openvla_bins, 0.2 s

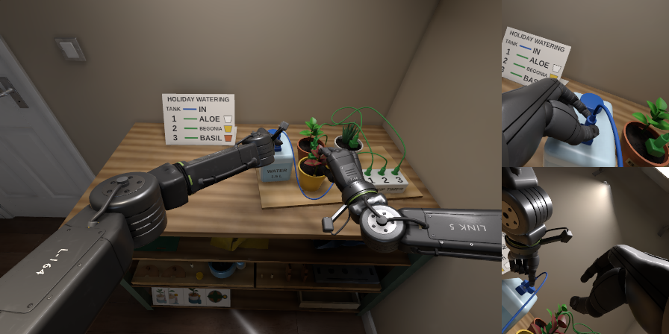R 172 -15 546, -11 -19 98, -24 -95 -21, 14, tips 13 21 104, 13 58 106, 5 37 62, -8 34 55, -18 33 50. L 83 -84 726, 66 11 75, 58 57 -59, 5, tips 13 -27 105, 13 -53 105, 5 -37 63, -9 -34 55, -18 -33 50. Base. Head -5 43. Camera 613, 0 -73 -68

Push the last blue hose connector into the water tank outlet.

128 128 128 128 128 128 45 128 128 128 128 128 128 128 128 128 128 128 128 128 128 128 128 128 128 128 128 128 4 128 126 127 128 131 127 128 128 128 128 128 128 128 128 128 128 128 128 128 128
